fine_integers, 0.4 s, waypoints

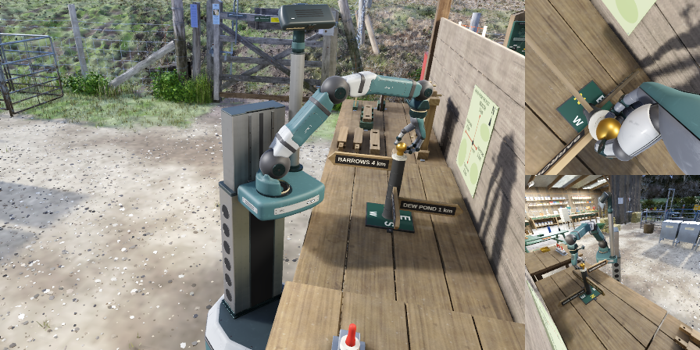R 201 527 342, -38 -47 -80, 50 62 -60, 33, tips 14 22 125, 21 69 125, 4 71 125. Base. Camera 1152 -734 931, -76 47 -44, 53 85 1
20111,52717,34213,-9327,-26328,8812,3323,1390,2202,12451,2116,6900,12529,365,7150,12476,0,0,0

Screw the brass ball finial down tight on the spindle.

20359,52671,34192,-18837,-18075,6029,1841,1819,3304,12250,2028,6296,12435,414,6711,12398,-1,0,1
